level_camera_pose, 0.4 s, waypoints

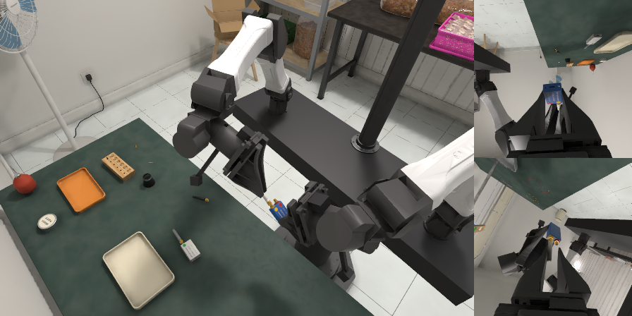R 56 529 384, 77 38 -52, 37 39 84, 18. L 115 565 337, -65 44 62, -68 2 -73, 29. Camera 741, 1 74 67, 100 -1 0
R514632346577538448537539584018 L529641334435544562432502427029

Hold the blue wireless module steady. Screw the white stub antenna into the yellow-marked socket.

R514632345573536442563497578001 L529641335435544562432505426024
